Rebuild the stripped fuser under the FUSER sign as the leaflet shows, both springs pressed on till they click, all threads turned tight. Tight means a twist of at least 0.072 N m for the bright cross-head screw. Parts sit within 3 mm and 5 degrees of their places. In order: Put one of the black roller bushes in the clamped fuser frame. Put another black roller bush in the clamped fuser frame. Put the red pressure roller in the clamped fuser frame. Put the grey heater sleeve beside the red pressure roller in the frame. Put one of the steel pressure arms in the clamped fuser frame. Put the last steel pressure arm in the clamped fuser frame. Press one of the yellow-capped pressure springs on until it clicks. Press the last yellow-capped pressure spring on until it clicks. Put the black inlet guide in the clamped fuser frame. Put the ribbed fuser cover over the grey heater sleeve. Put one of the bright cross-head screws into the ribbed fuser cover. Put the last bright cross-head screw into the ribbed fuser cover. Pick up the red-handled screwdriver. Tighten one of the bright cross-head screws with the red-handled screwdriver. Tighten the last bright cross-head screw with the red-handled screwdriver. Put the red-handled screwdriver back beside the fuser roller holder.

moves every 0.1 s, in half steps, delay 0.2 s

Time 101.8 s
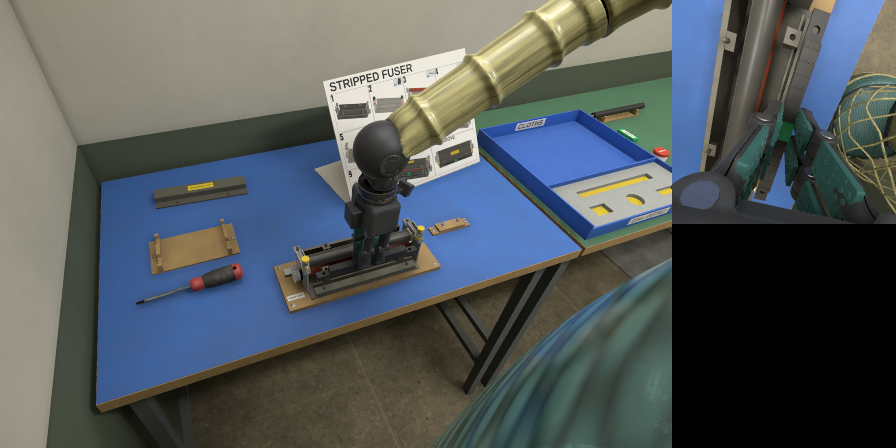C544 R519644380500600500538500407014e616519400

R498532498
R498524500
R500518500
R500514498
hold
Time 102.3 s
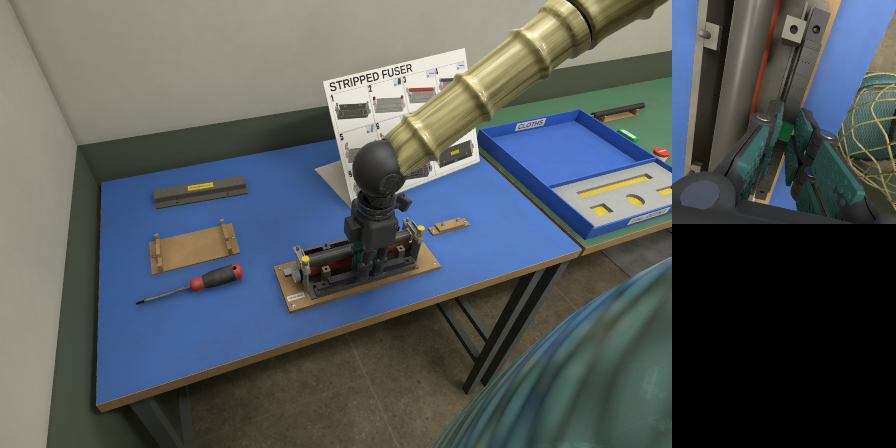C544 R519653380499600500537500407014e612522402

hold
R500502500500500500510
R500500500500500500506
hold
hold
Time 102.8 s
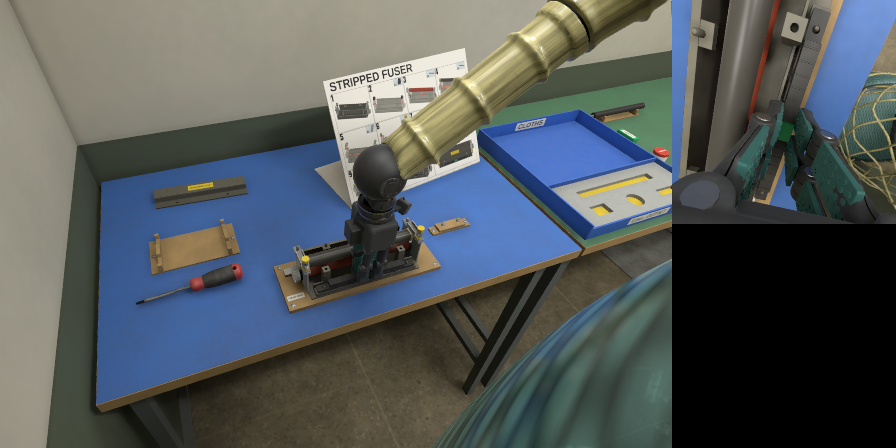C544 R519654380499600500537500407017e612523402

hold
hold
hold
R498482498e511498496
R498464498e520488492
R500444500e528478485
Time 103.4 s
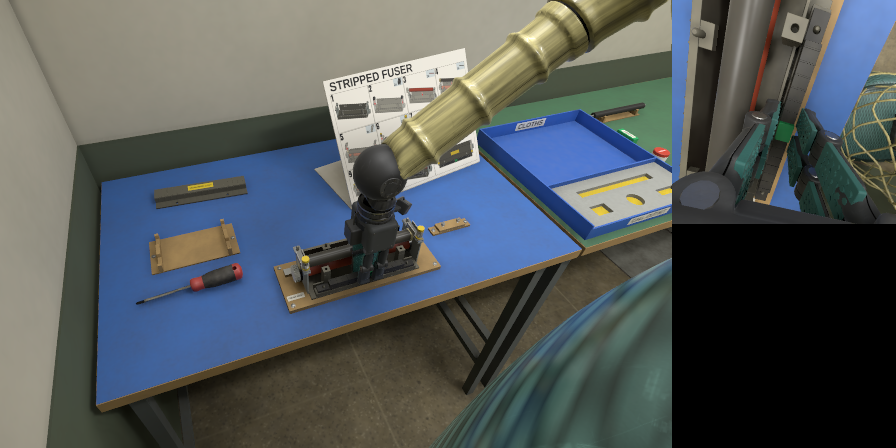C544 R519654380499600500537500407020e612523402

R498434502500504500532e528472483
R489444506500522500500e513476488
R476464515500544500500e488482498
R457480532498558498500e460486508
R440486543498564498500e442486512
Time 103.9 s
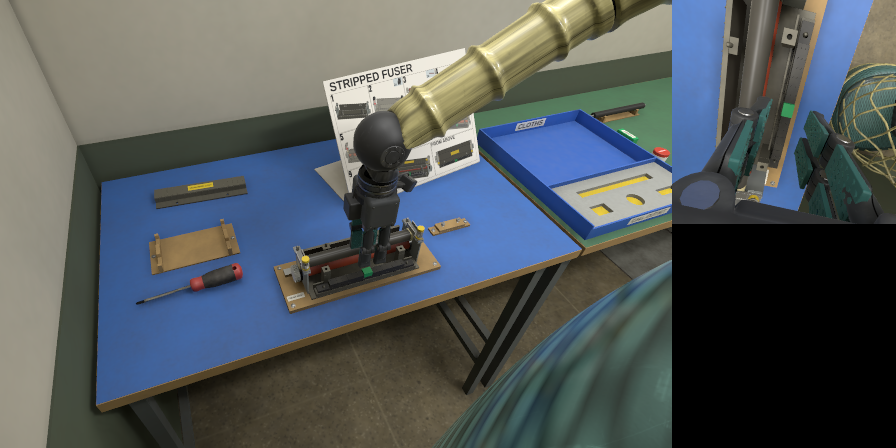C544 R517640381498600500526501403048e618517399

R429490548500568500500e432490514
R424492552502568500500e430488514
R421496555500568500500e423494515
R419500557500568500500e422496512
R416502558502568502500e418498509
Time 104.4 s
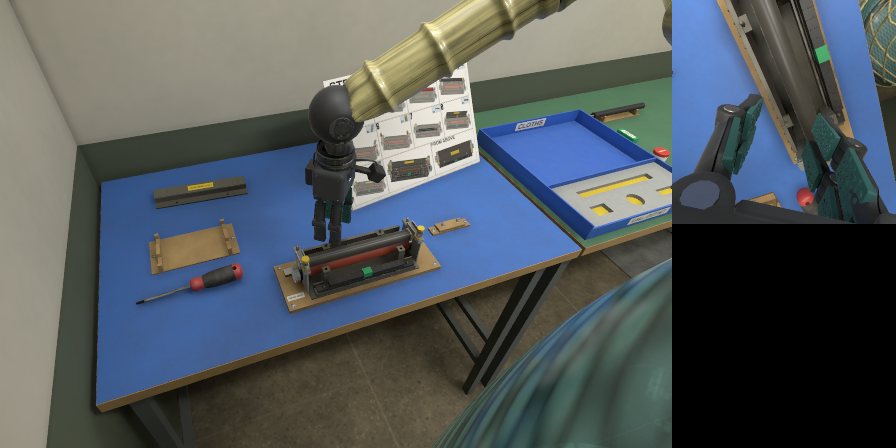C544 R500637394500600500464500407052e603514402

R416502560502568502500e417502507
R414504560502568500500e415506507
R414506562502568500500e413510504
R411510563502570502500e412512502
R411508563502568502500e413514498
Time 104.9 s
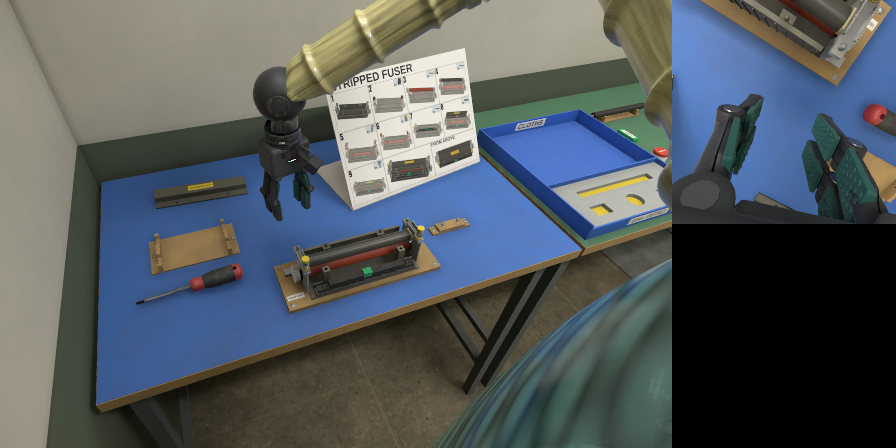C544 R476638410501600500415500448052e579514404

R416508560502568500500e413518496
R416512558502568500500e413524494
R416514560502568502500e414524490
R418516560502570502500e411530487
R418516560502570500500e411540485
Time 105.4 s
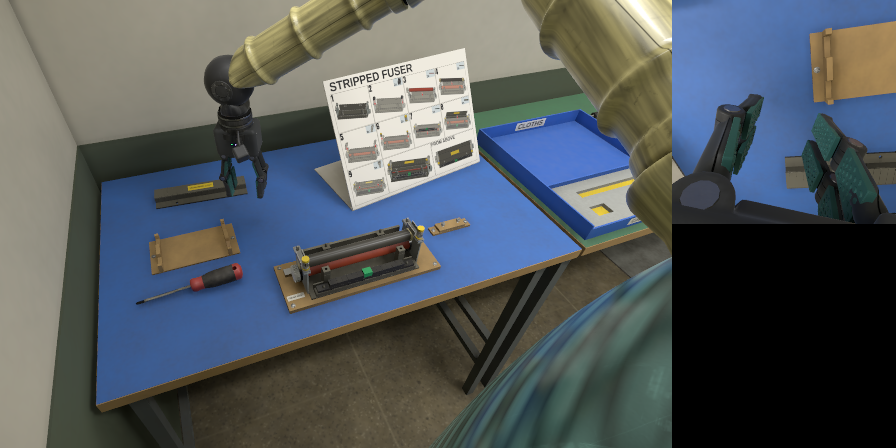C544 R453641426501600499401501511052e555519403

R418518559502568500500e410548483
R423522555502568500500e414552480
R427526554504568501500
R437528548504568501500
R447530538504564501500
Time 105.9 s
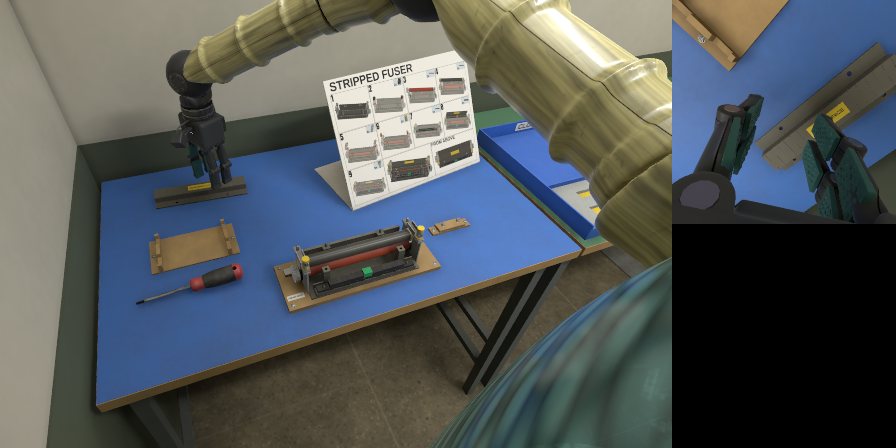C544 R430646442500600498429502570052e530531399

R466528526502552500500
R485522513502536500500
R496510507504518501500
hold
hold
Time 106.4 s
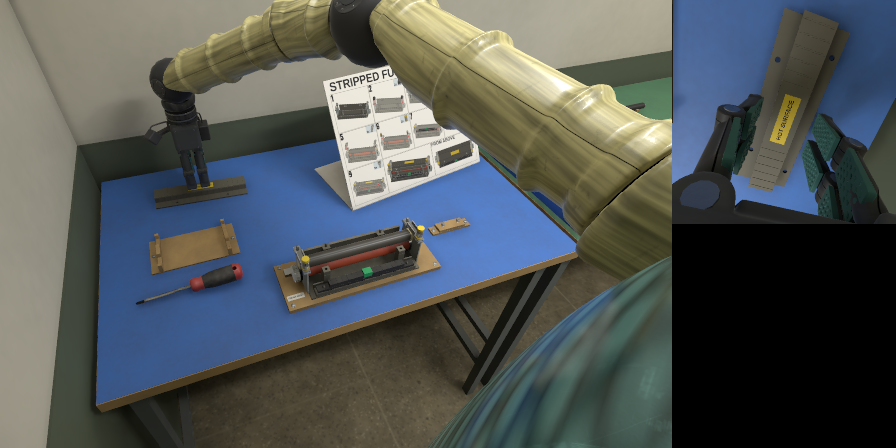C544 R420653449500600499468501595052e513544392

hold
hold
R502500500
R504500501
hold
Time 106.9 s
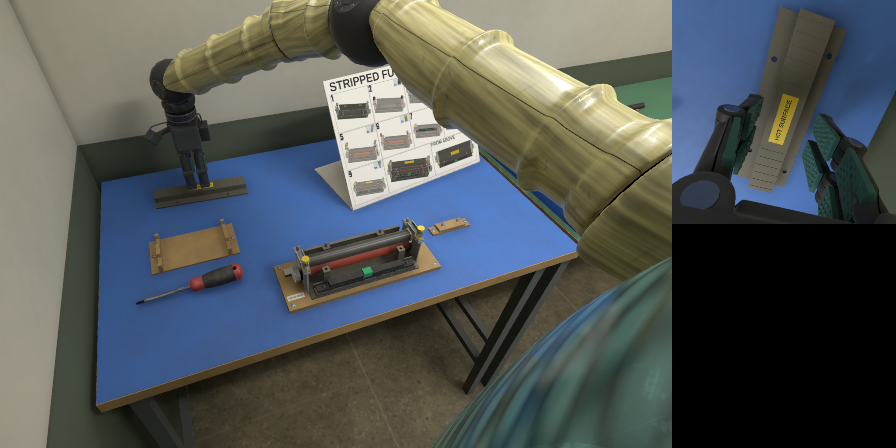C544 R420653449500600500469500595052e513544392

R502500500
hold
hold
hold
R500510498e505512503
R500520498
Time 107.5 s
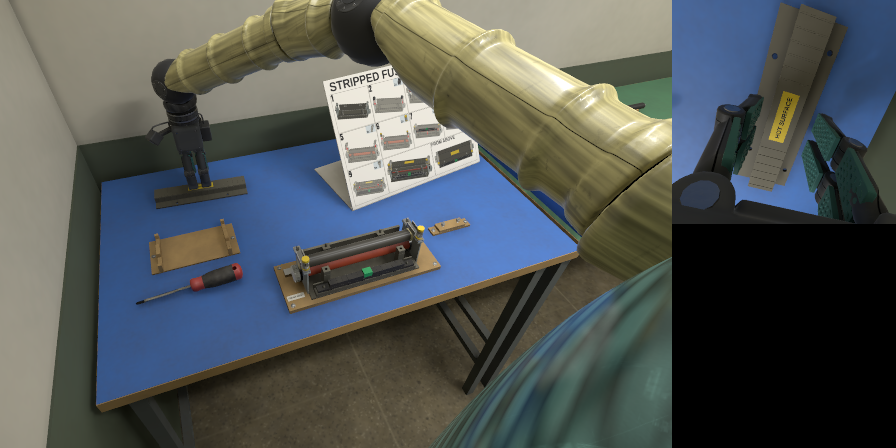C544 R421653449500600500469500595052e513544392

R500526498
R500526500500500502500
R500524500
R500518500
R500512498
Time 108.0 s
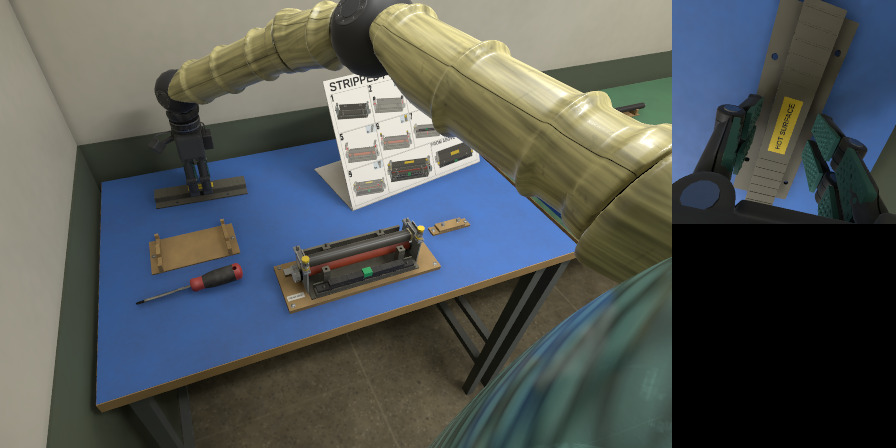C544 R421659449499600499469500595052e513548393

hold
hold
R500498500500500500472
hold
hold
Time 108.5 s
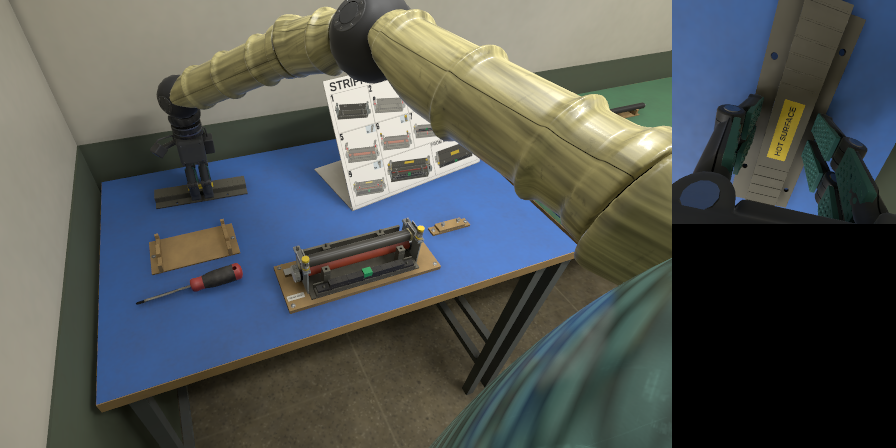C544 R421661449499600499469500595052e513550393

hold
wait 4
R498498498
hold
hold
hold
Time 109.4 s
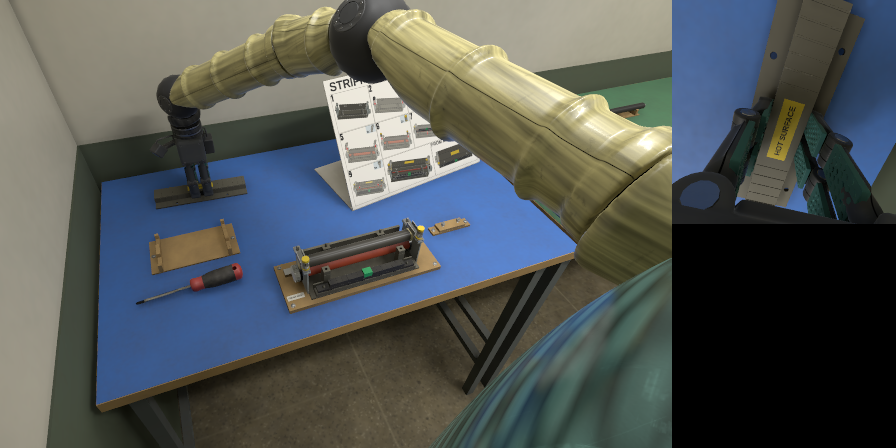C544 R421661449499600499469500595033e513550393

R500486498500494500500
R503470496500484500500
R517452489500462500500
R533446478500442500500e554444524
R547446469500434500500e570440529
R557454463498432500500
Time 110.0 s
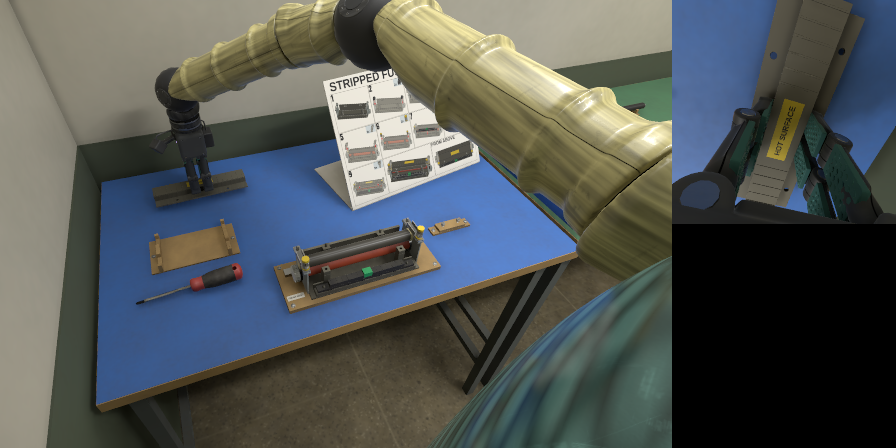C544 R422656448499600500455500589033e516544394

R566460459498432500500
R571466454498432498500e586448520
R576468450498432498500e588456518
R578472451498432500500e589462516
R580476449498432500500e591466513
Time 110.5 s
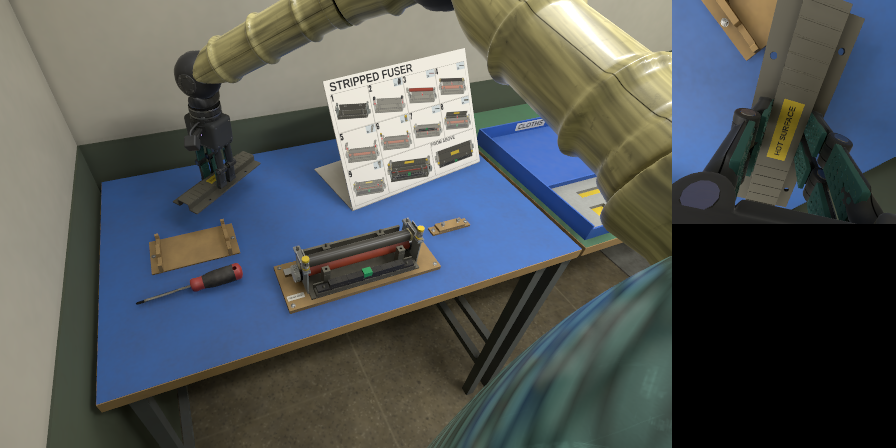C544 R438643438499600500410499544033e537527401

R580478447498432498500e590472511
R580480447498432498500e588478508
R580482447498432498500e589480504
R585484446498432498500e589486502
R585484444498432498500e592486499
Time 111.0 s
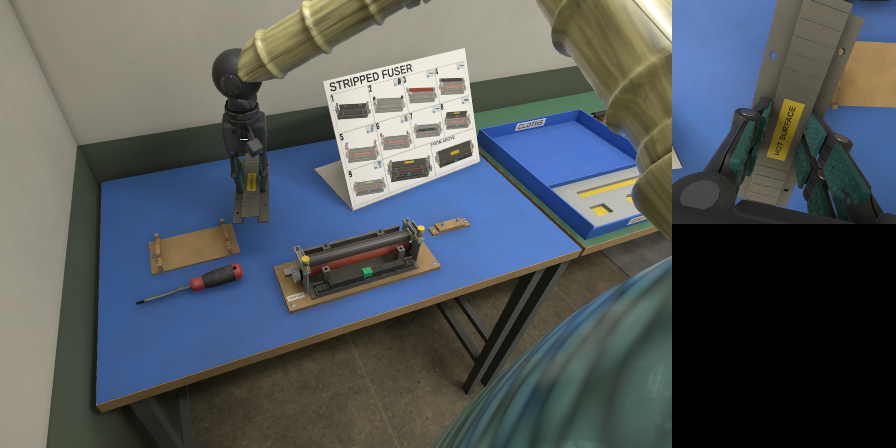C544 R460637424499600500402499481033e562518404

R585486444498432498500e591490496
R583490446498432498500e587498496
R580490449498432500500e585502493
R580492449498432498500e584502491
R580492449500432498500e584506487
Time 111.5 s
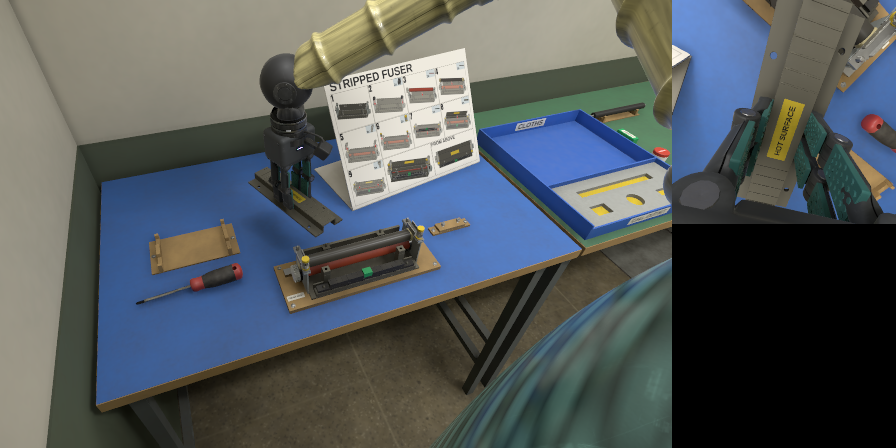C544 R483633410499600500434500425033e587514404

R578496449500432498500e585506485
R574498450498432498500e581508484
R571500456498432498500e573514485
R559502463498434498500e560516486
R545506471498440500500e550514488
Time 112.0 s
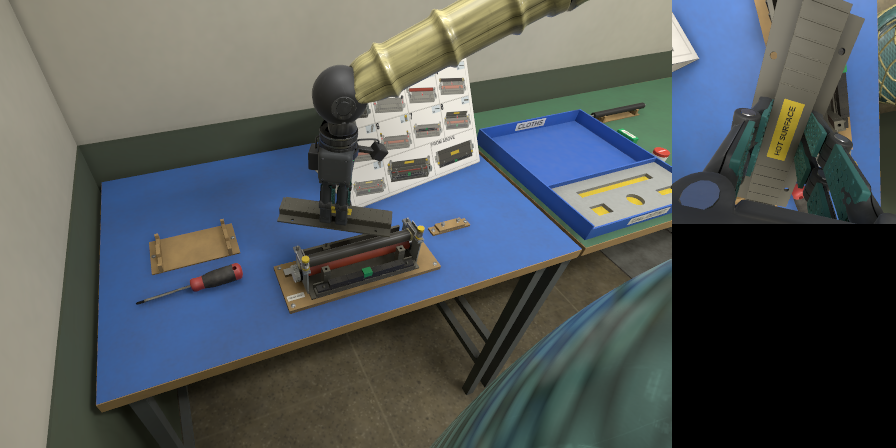C544 R505631396499600500492500400033e611516401

R524512483500460500500e524510495
R508514493500480498500e506504501
R501510496500492498500
hold
hold
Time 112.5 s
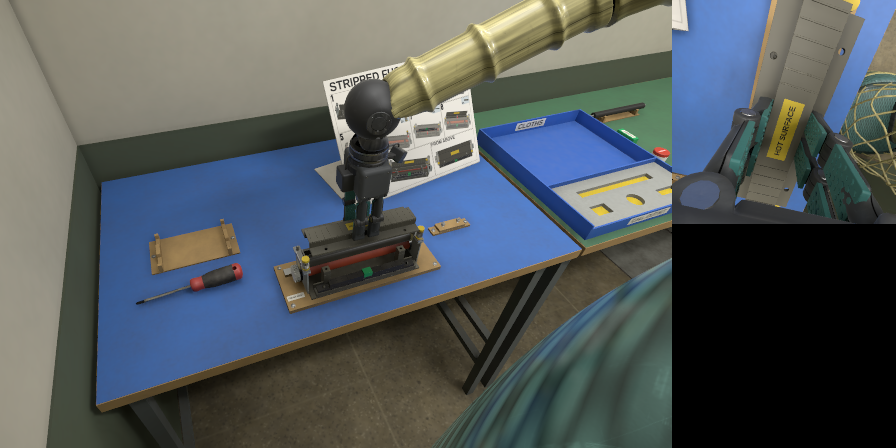C544 R515633390500600500536500407033e621519398

R500498500
hold
R498510500498500500500
R498520500
R498532500
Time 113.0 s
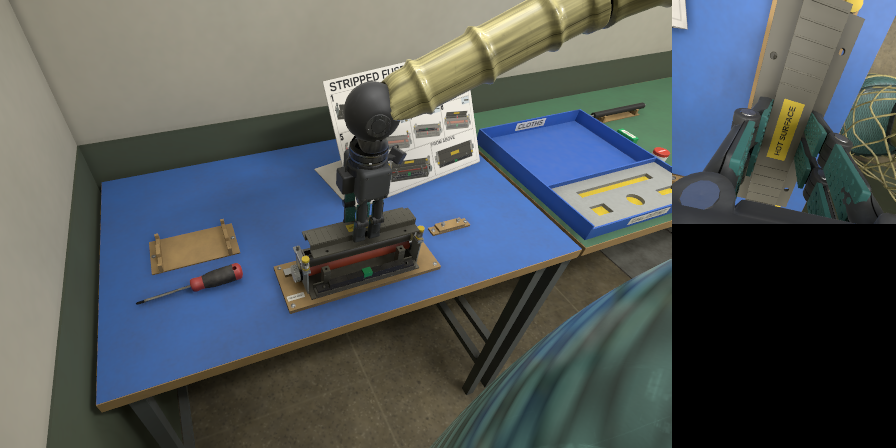C544 R515634390500600500537500407033e621520398

R500538500
R500534500
R500526500e491514506
R500520498e495514505
R498514498
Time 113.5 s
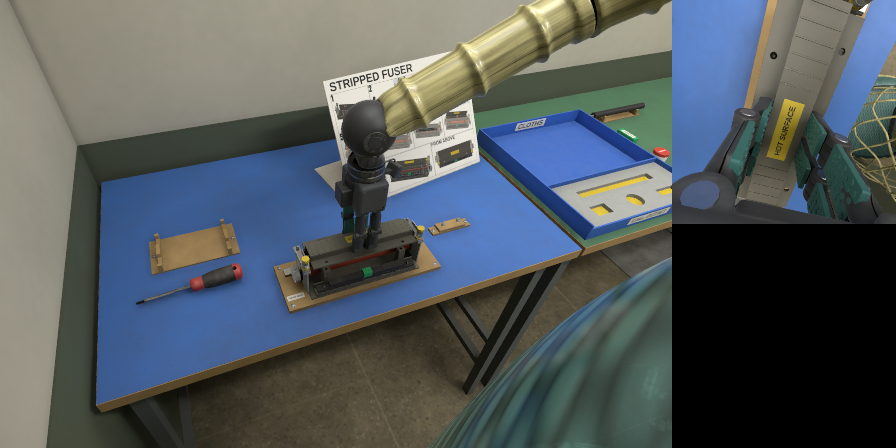C544 R515642390500600499537499407033e617522400

R498508498
hold
hold
R500500500500500500510
R500498500500500500507
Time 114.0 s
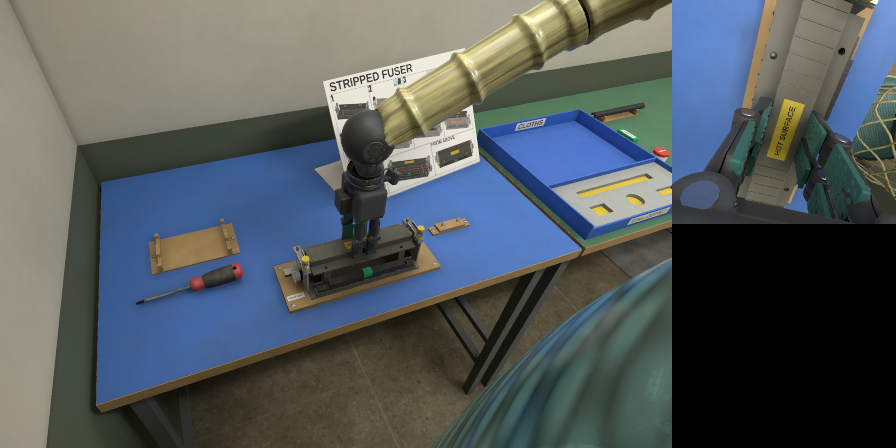C544 R515645390500600499537499407033e616524401

hold
hold
hold
hold
hold
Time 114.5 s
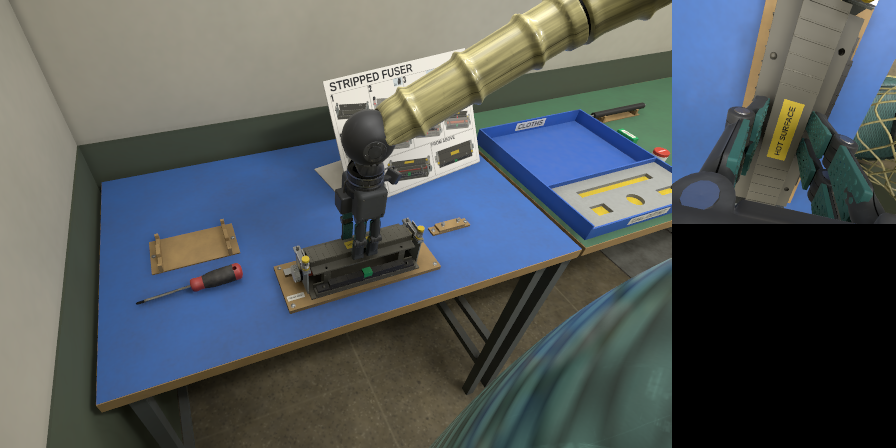C544 R515645390500600499537499407041e616523401

R500482500
R500466502500498500483
R505460515500482500500
R513464535500464500500e535498487
R527470565500446500500e550508484
R547478587500436500500e559516480
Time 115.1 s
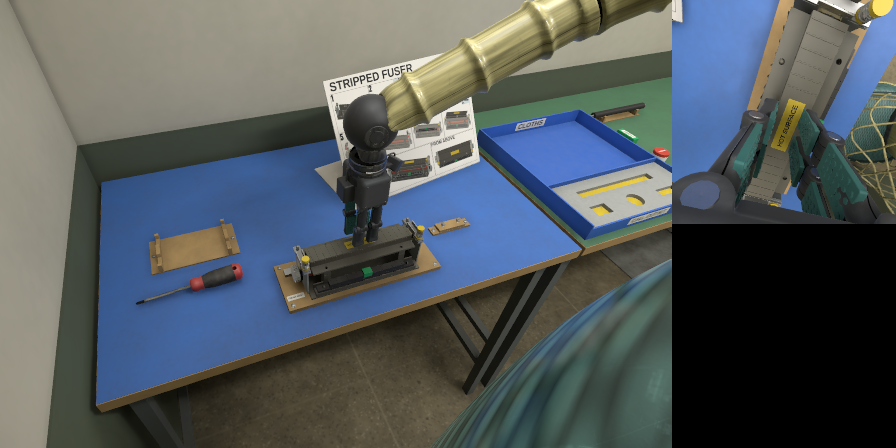C544 R516639393500600499546499411023e619521400

R567488592500432500500e571522474
R585498583500430500500e582534468
R599508564502430498500e594546460
R609516545502430498500e602558452
R614526522502430498500
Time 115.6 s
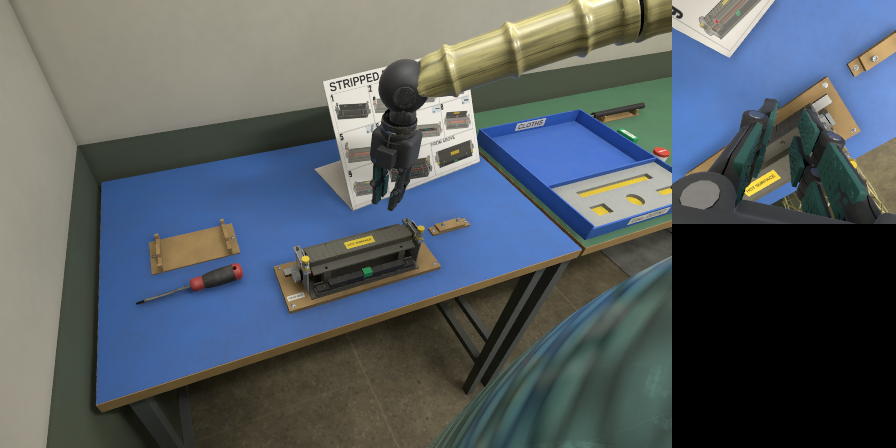C544 R532635415499600499589500454023e637527393

R612536501500432500500
R601548484500434500500
R586556477500436498500
R555550481502450498500
R525538487502466498500
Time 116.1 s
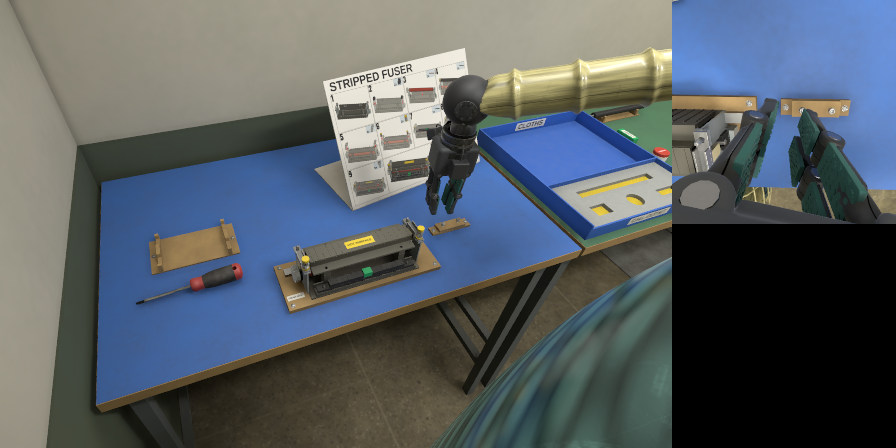C544 R561644418499600499599501516023e665546377

R506520493500482498500
R499506496
hold
hold
hold
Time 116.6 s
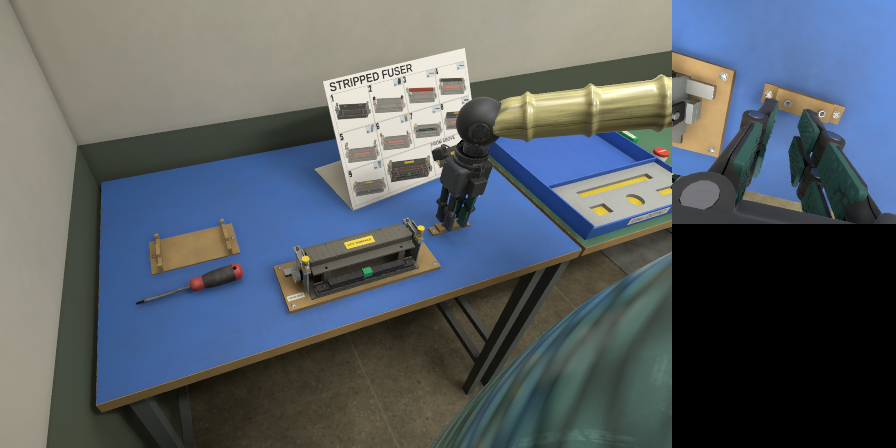C544 R567652417499600500593501537023e671553372

hold
R500508500
R498516500
R496522497
R496522497
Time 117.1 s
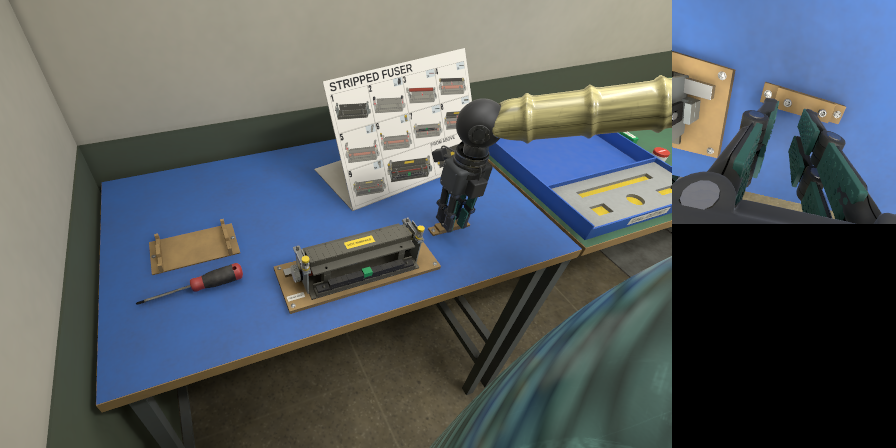C544 R567653417499600500593501537023e671553372

R498520500
R500518500
hold
hold
R498498498500500500476
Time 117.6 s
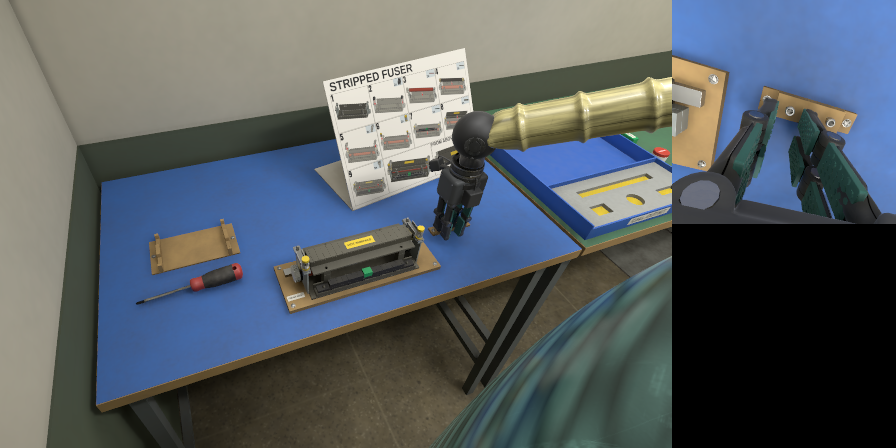C544 R567659416500600500593501537023e668551375

hold
hold
hold
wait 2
R500484500
R498466500
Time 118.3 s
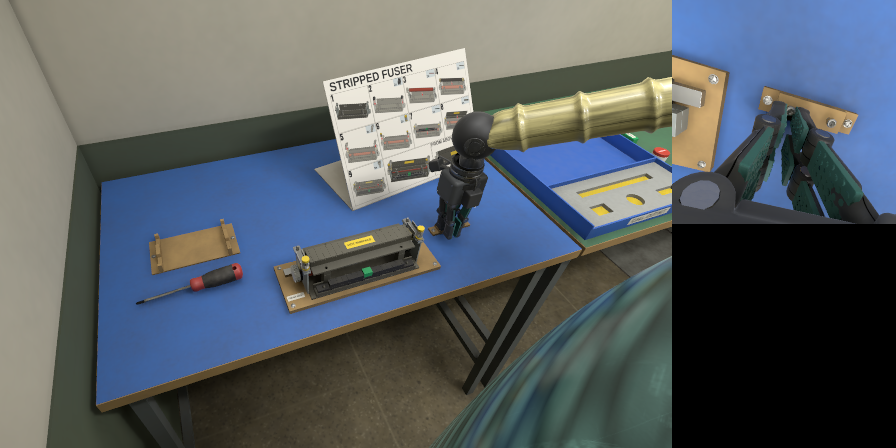C544 R566659416499600500593501537008e668551375

R495442495
R490424488
R472414470
R453416453
R433430437
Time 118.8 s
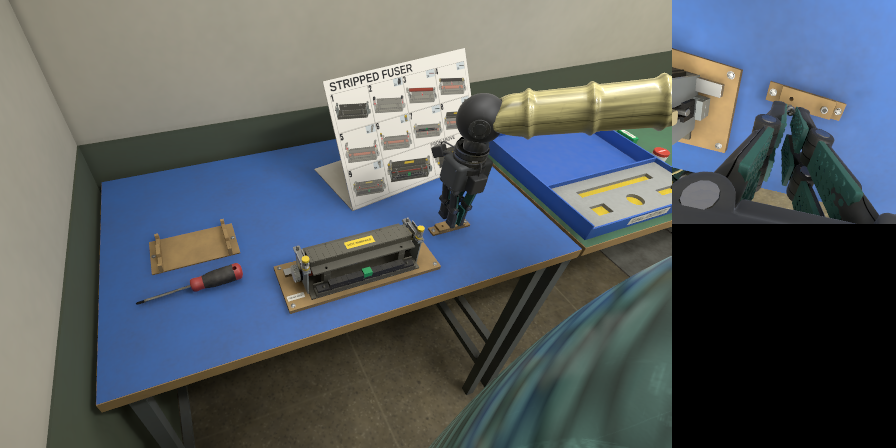C544 R566647415499600500593501537008e672554371

R424448425
R419470420e441432549
R421488420e428434552
R432512433e431446549
R451530451
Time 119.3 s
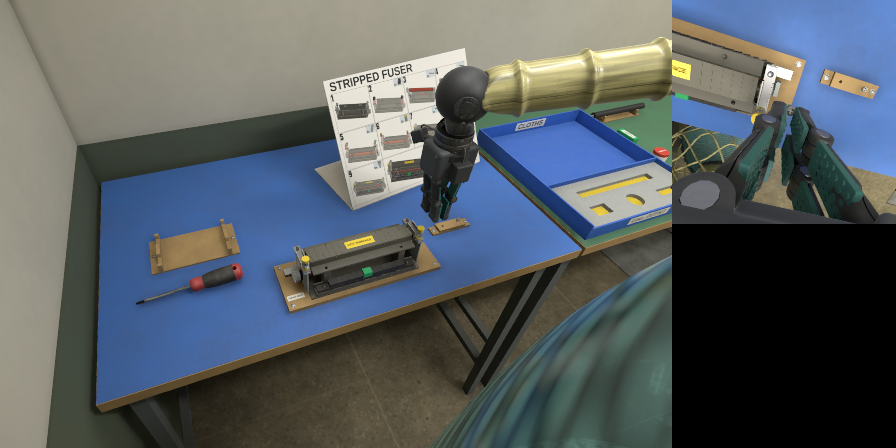C544 R549631398500600500593500537008e663542379

R471536472
R488532489
R498518498
hold
hold
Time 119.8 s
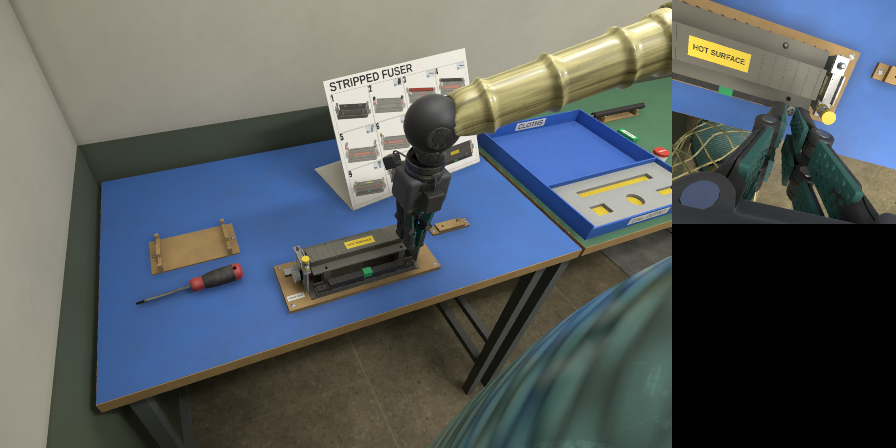C544 R538637387500600500593500537008e649533388

hold
R498510498
R498520498
R498526500500498500500
R500526500
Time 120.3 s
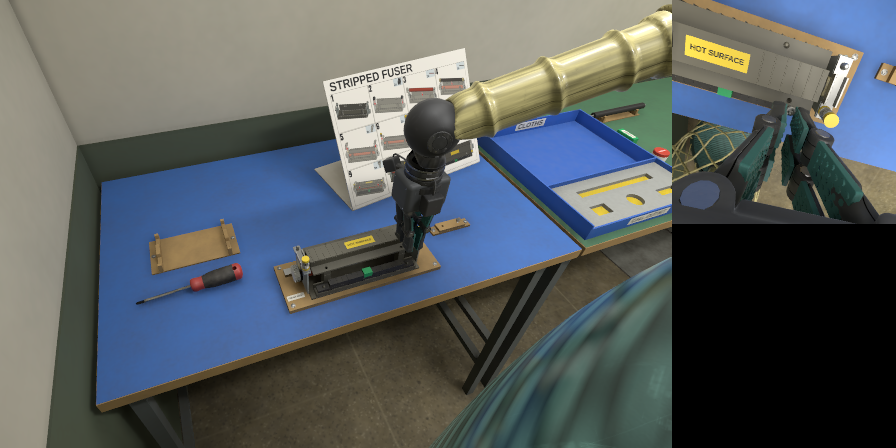C544 R538639387500600499593501537008e648533388

R500520498
R500512498
R500508500
R498506500
R498504500
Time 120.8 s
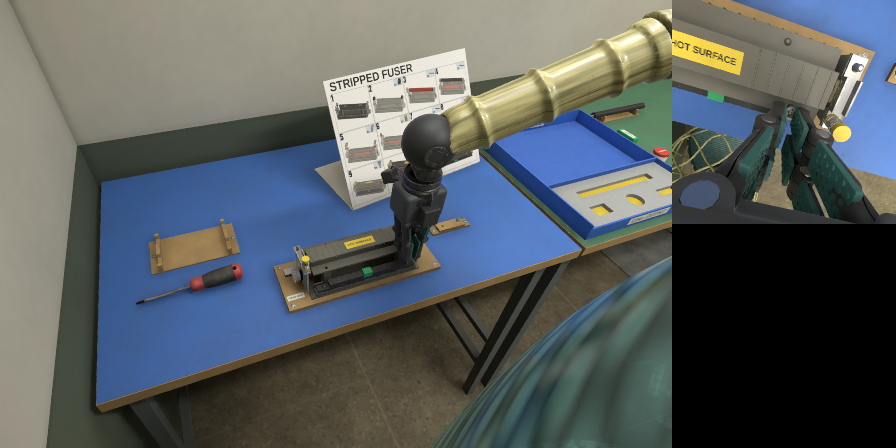C544 R538645387500600499593501538008e646533390

hold
hold
hold
R498498498500500500510
R498498498500500500507
hold
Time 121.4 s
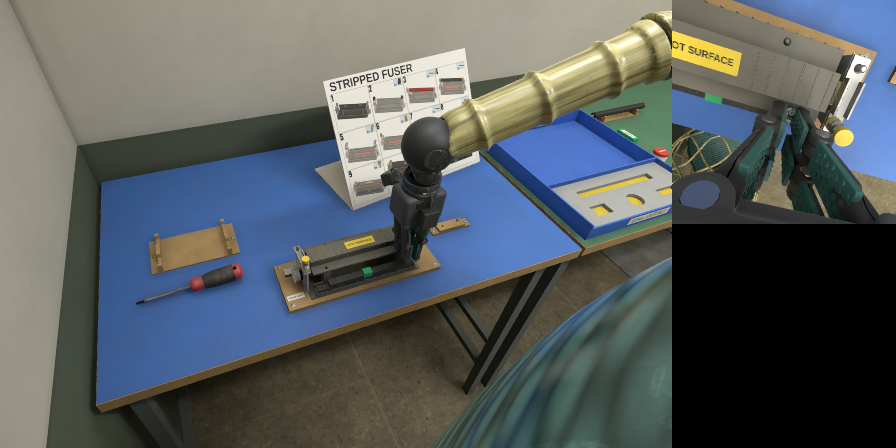C544 R538646387500600499593501538008e645534390

hold
R500500500
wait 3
R500484498
R500468502500500500509e517502489
R499456516
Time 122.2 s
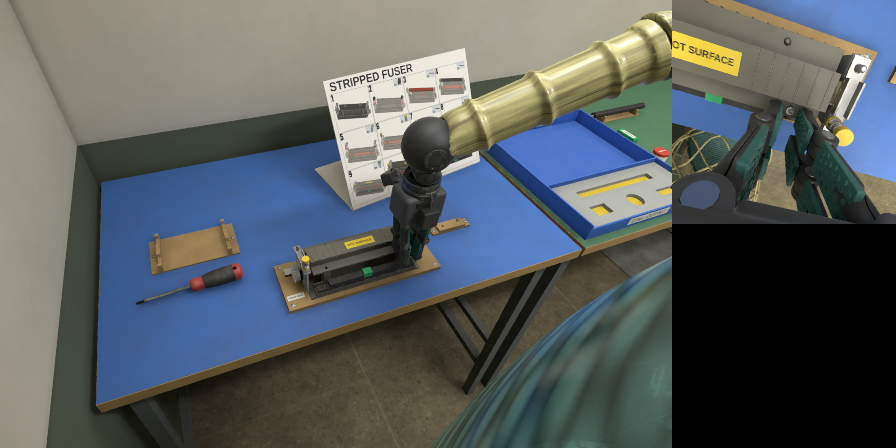C544 R538646387500600499593501538015e645534390

R503450533
R527454557
R559468572
R584490575
R595512573502500498500
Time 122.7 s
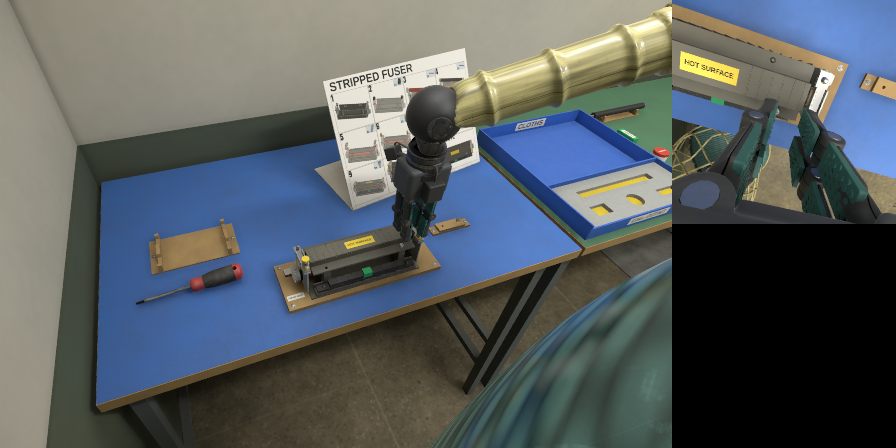C544 R540634394499600499593501538024e653534385

R598532568
R598544561
R590558549
R577568541e533552460
R548560524e514518482
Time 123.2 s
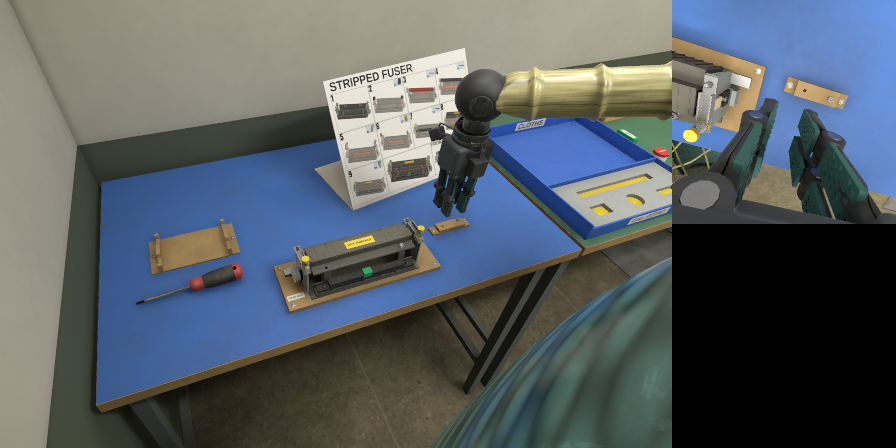C544 R564638414499600500593501538024e674557369

R522542511
R505522503
hold
R497498495
hold
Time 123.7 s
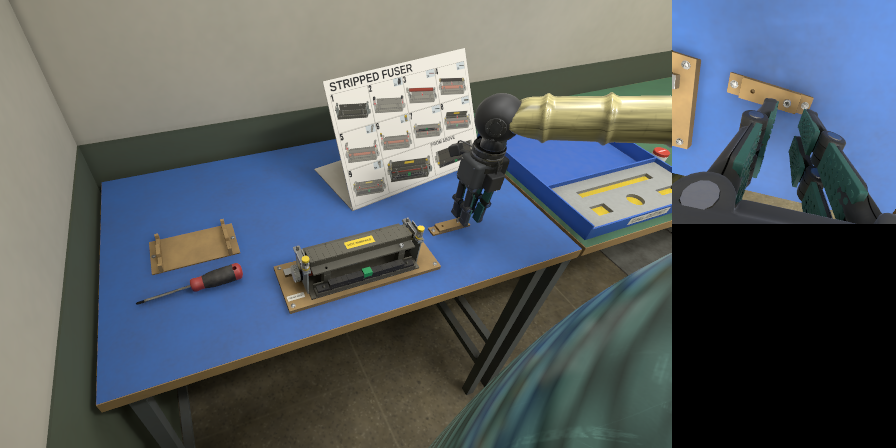C544 R576652421499600500593501538024e678563364

hold
hold
R500508500
R500518500500502500500
R500524500
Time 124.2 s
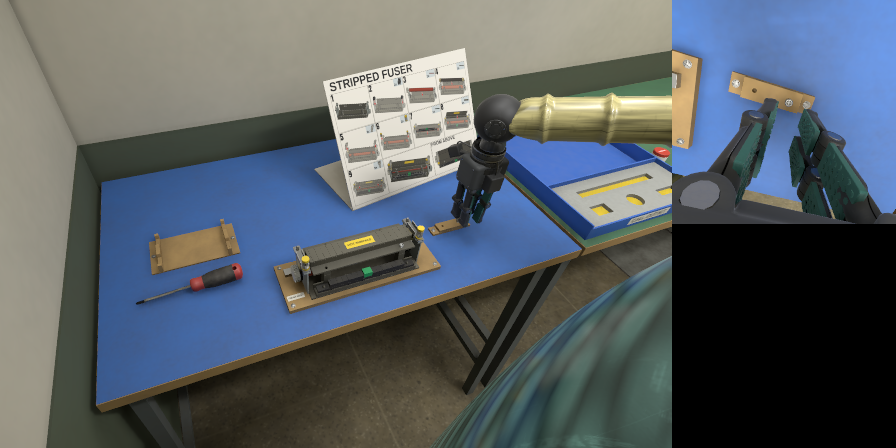C544 R576651420500600501593500538024e678563364

R498524500
R498520500
R498516498
R498508498
hold
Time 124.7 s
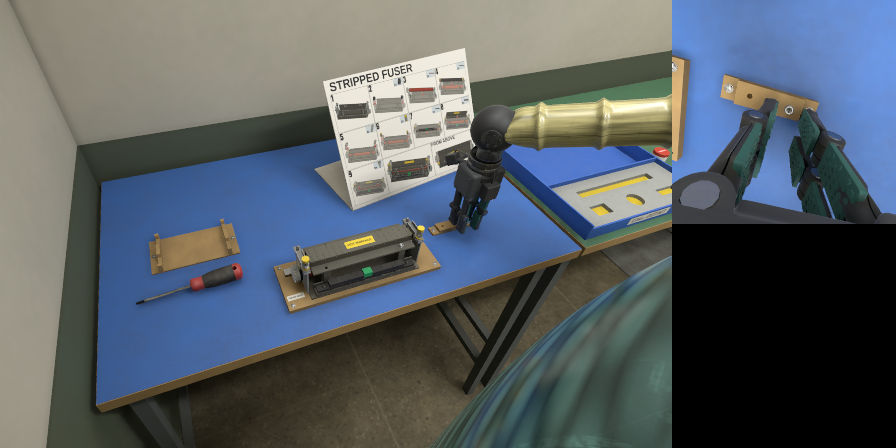C544 R576657420500600500593500537024e676560367

hold
R500500500500500502476
hold
R498500500500500500500
R498498498
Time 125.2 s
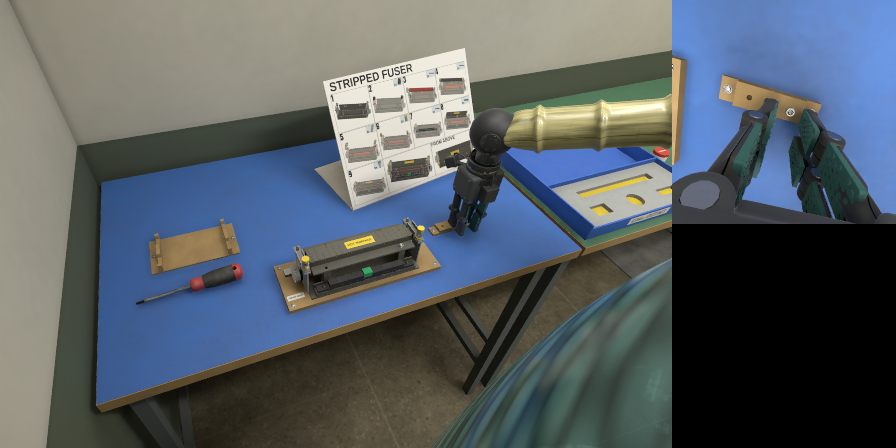C544 R576658420499600500593501537023e676560367

hold
hold
hold
hold
R498482500
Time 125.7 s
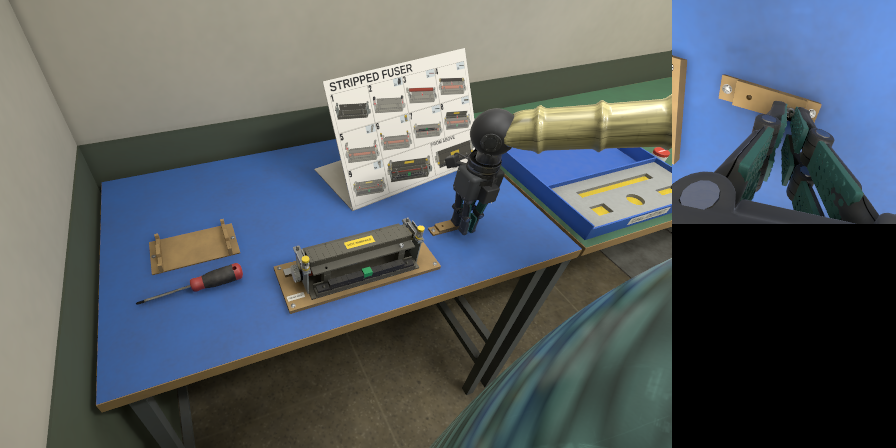C544 R576658420499600500593501537008e676560367

R498462498
R493444494
R482434488
R455430472
R427432456
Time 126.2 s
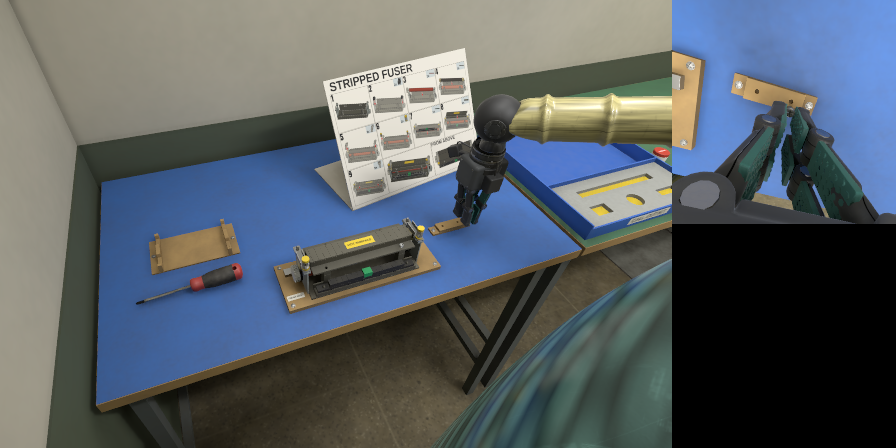C544 R575649419499600501593501537008e678563364

R407442446
R399456438
R394466433
R392472432
R392480432
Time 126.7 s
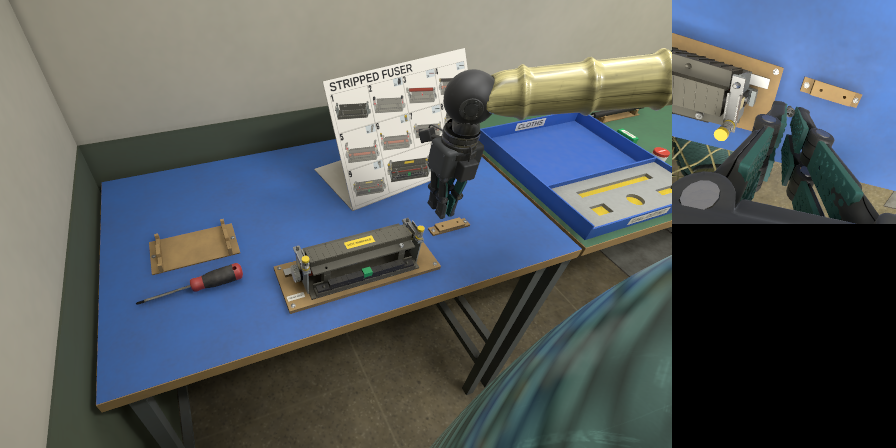C544 R554635406500600501593500537008e668548375

R392486432
R393492435e376434558
R391496434e370446553
R392502432e363454547
R393508435e361464540
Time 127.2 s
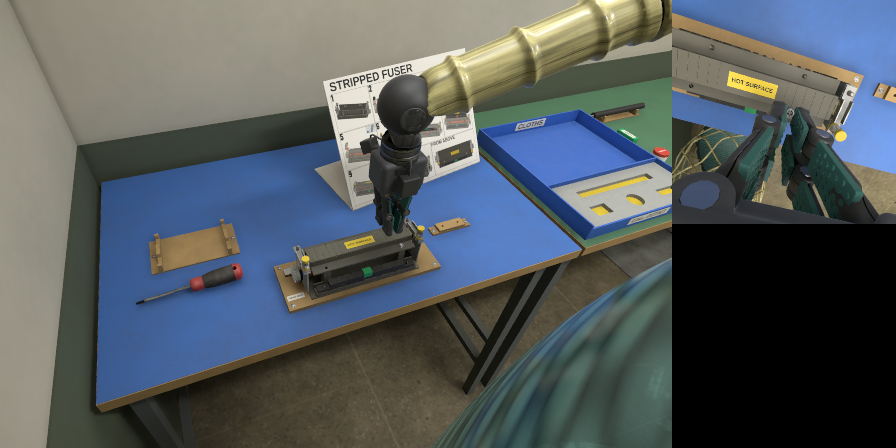C544 R525630388500600500593499537008e637524393

R408518444e377480531
R429526457e399498524
R460532475
R484532488
R497520495
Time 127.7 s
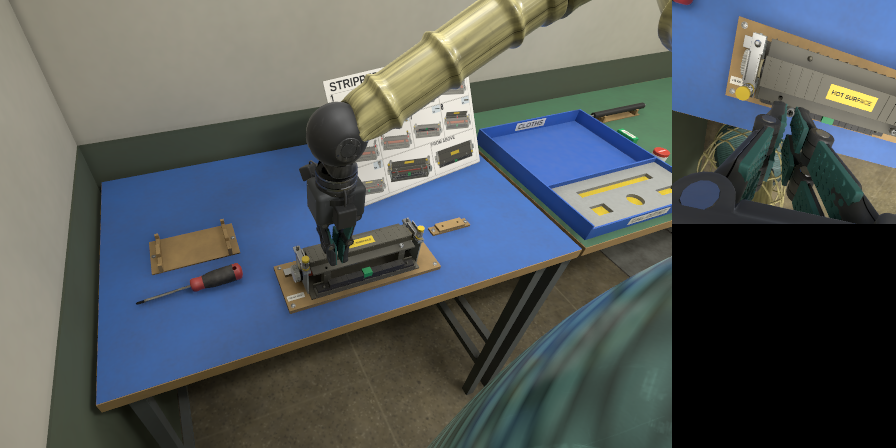C544 R502634373501600500593499537008e602515402

hold
R498500500
R498500500
hold
hold
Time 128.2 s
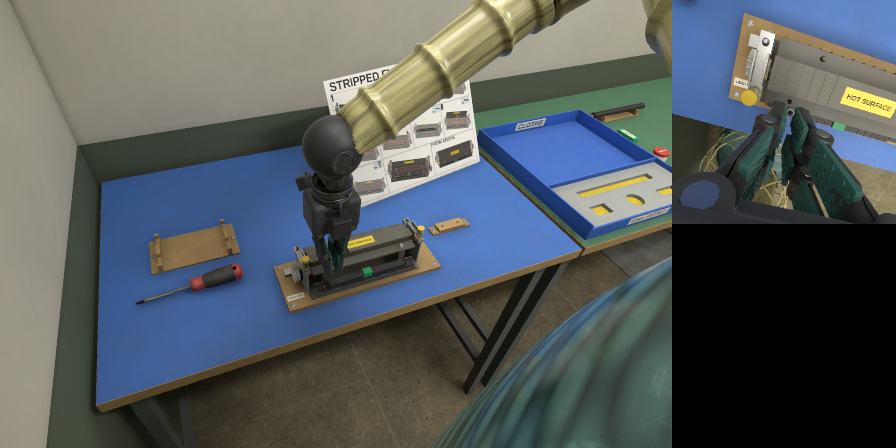C544 R501638372500600500593501537008e598517404

R500510500
R500520500
R500526500
R500524500
R500518500
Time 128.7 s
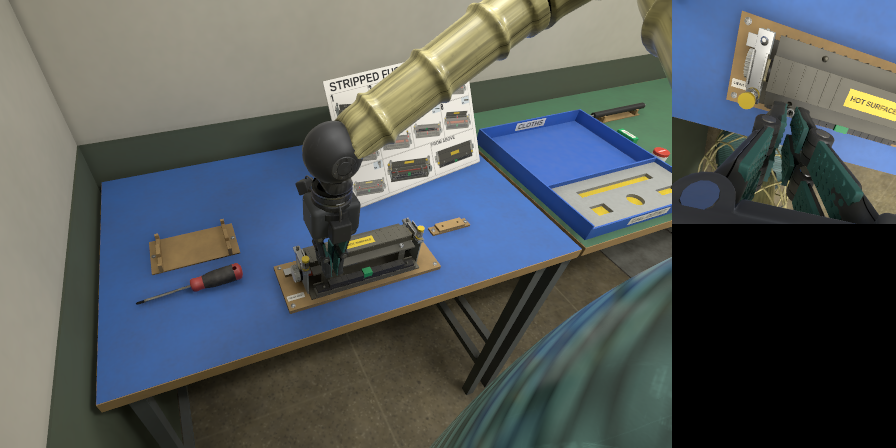C544 R501641372500600500593501537008e597518404

R500512498e500512502
R500508498
R500510498498498500500
hold
hold
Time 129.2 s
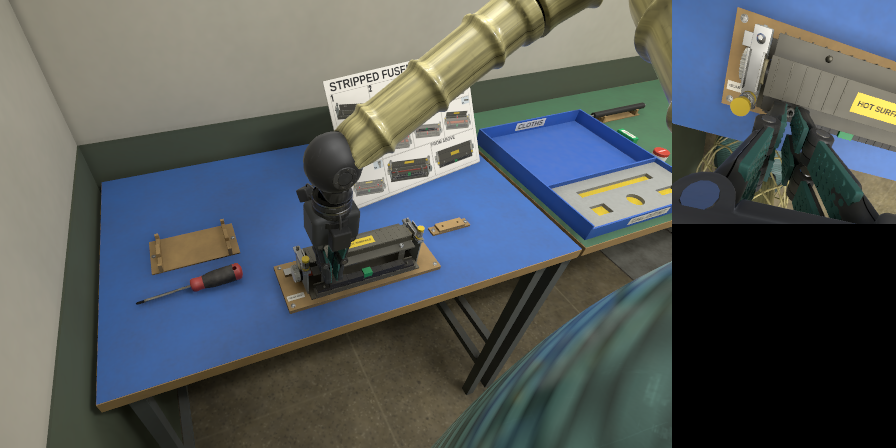C544 R501644373499600500593501537008e596520405

R500502500
R500492500
R500480500500500500500
R500470498
R500472498
